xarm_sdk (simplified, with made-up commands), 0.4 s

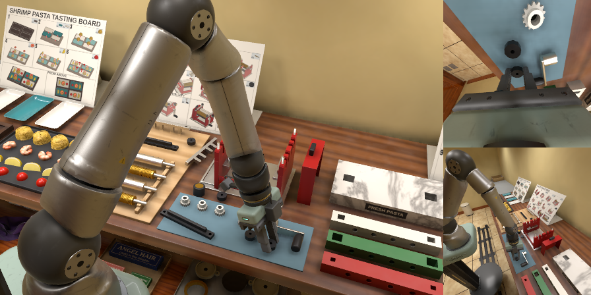R 386 -252 22, -9 -33 -94, 97 -26 0, 25. Base. Camera -286 -372 777, 76 28 -59, 35 -94 2
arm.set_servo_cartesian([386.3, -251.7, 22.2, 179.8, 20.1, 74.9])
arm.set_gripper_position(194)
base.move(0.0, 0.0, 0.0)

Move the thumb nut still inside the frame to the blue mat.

arm.set_gripper_position(294)
base.move(0.0, 0.2, 0.0)
